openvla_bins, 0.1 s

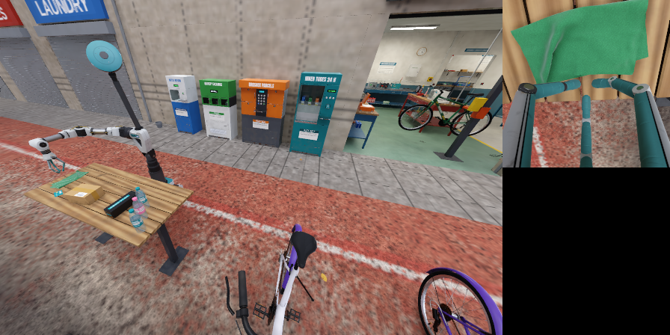R -1894 36 1662, 0 84 55, -80 32 -50, 23, tips 0 -18 199, 16 9 199, -16 9 199. Base. Camera 1046, 1 -84 -54

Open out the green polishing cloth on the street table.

125 136 120 128 138 135 33 128 128 128 128 128 128 128 128 128 128 128 128
